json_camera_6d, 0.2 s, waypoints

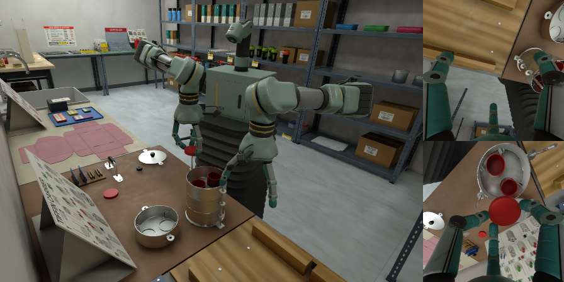R -76 14 839, -4 90 43, -46 37 -81, 44, tips 0 -16 147, 50 29 147, -13 8 147. L 113 115 669, -4 90 43, -100 -7 6, 142, tips 0 82 146, 71 -41 147, -71 -41 146. Base. Camera 1499, 4 -90 -43
{"right": {"position": [-0.076, 0.014, 0.839], "rotation": [0.888, 0.230, -0.398, -0.458, 0.367, -0.810], "gripper": 0.044, "thumb": [0.000, -0.016, 0.147], "index": [0.050, 0.029, 0.147], "middle": [-0.013, 0.008, 0.147]}, "left": {"position": [0.113, 0.115, 0.669], "rotation": [-0.084, 0.429, -0.899, -0.996, -0.072, 0.058], "gripper": 0.142, "thumb": [0.000, 0.082, 0.146], "index": [0.071, -0.041, 0.147], "middle": [-0.071, -0.041, 0.146]}, "base": [0.000, 0.000, 0.000]}

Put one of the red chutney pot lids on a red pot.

{"right": {"position": [-0.034, 0.055, 0.857], "rotation": [0.982, 0.117, -0.152, -0.187, 0.418, -0.889], "gripper": 0.029, "thumb": [0.000, -0.014, 0.146], "index": [0.045, 0.025, 0.148], "middle": [-0.010, 0.007, 0.146]}, "left": {"position": [0.113, 0.114, 0.670], "rotation": [-0.084, 0.429, -0.899, -0.996, -0.072, 0.059], "gripper": 0.142, "thumb": [0.000, 0.082, 0.146], "index": [0.070, -0.040, 0.146], "middle": [-0.070, -0.041, 0.147]}, "base": [0.000, 0.000, 0.000]}
